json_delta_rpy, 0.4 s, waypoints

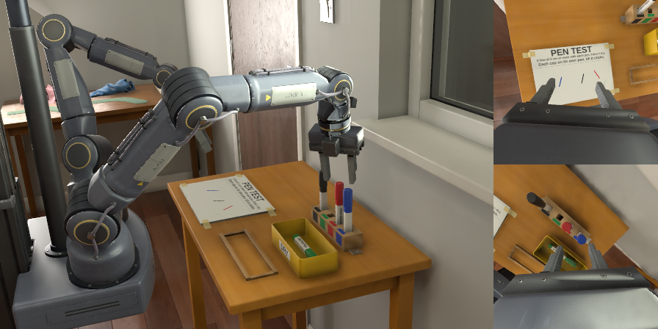R 600 -229 180, 15 15 -98, 71 -70 0, 49. L 390 197 163, 40 -18 -90, -22 -97 10, 80. Base. Camera 86 -1306 645, 25 91 -34, 96 -29 -6

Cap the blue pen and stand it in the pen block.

{"right": {"position": {"x": -76.5, "y": -0.6, "z": 17.1}, "rotation": {"roll": 0.0, "pitch": 0.1, "yaw": 0.1}, "grip": 0.72}, "left": {"position": {"x": -0.7, "y": -0.2, "z": 0.3}}}
